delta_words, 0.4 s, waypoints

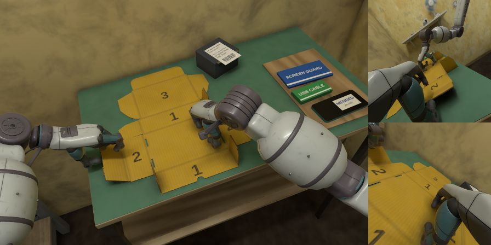R -5 709 535, -3 100 1, -49 -2 87, 29, tips 24 24 133, 25 92 135, 8 55 93. L -286 663 446, 31 94 11, -89 33 -30, 29, tips 25 -24 133, 24 -92 135, 8 -54 93. Base. Camera 710, -8 77 64, 99 10 0

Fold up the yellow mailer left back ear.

R down 22 tipright 1 open 8t502496504i498508504m500500499 L left 13 down 19 near 1 tipnear 1 tipleft 4 close 1t499500500i499500500m500500500 B500500500
